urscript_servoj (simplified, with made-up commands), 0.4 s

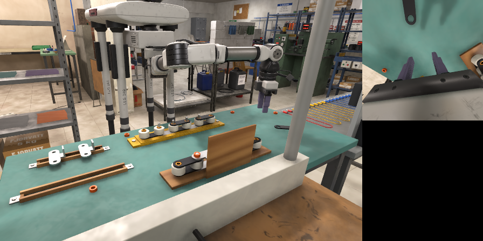R joints 23 105 -89 93 -75 90 14, 730 222 99, 0 0 -100, 83 -56 0, 47. Torso joints 587. Base. Camera 1245 -577 399, -75 54 -38, 58 81 2
servoj([0.4041, 1.8340, -1.5535, 1.6175, -1.3043, 1.5739, 0.2368])
rq_move(147)
set_torso([0.587])
set_base([0.000, 0.000, 0.0000])

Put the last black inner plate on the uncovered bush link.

servoj([0.1149, 1.8076, -1.6305, 1.2578, -1.3306, 1.5894, 0.2792])
